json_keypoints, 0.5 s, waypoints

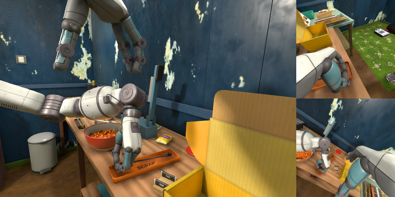R 577 -353 359, 0 0 -100, 100 0 0, 119, tips 21 -14 152, 30 130 154, 6 130 155. L 660 -229 27, -32 23 -92, 7 97 22, 0, tips 25 -45 133, 28 -71 136, 9 -56 79. Base. Camera 472 -652 345, 58 79 -18, 81 -59 2
{"right": {"points": [577.4, -352.6, 479.2, 507.9, -352.6, 359.2, 646.9, -352.6, 359.2], "thumb": [21.3, -13.6, 151.9], "index": [29.9, 129.6, 153.6], "middle": [5.8, 130.3, 154.5]}, "left": {"points": [698.5, -257.3, 137.0, 660.9, -219.6, 29.0, 659.5, -239.0, 24.5], "thumb": [24.6, -44.8, 132.6], "index": [28.2, -70.8, 135.8], "middle": [8.9, -55.9, 78.9]}, "base": [0.0, 0.0, 0.000]}

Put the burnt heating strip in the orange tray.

{"right": {"points": [577.4, -352.5, 479.2, 507.9, -352.5, 359.2, 646.9, -352.5, 359.1], "thumb": [21.2, -13.5, 151.9]}, "left": {"points": [698.4, -257.1, 128.9, 661.0, -219.5, 20.8, 659.7, -239.0, 16.3], "thumb": [26.6, -53.8, 128.6], "index": [29.2, -59.8, 129.8], "middle": [9.0, -56.0, 78.9]}, "base": [0.1, 0.0, 0.000]}
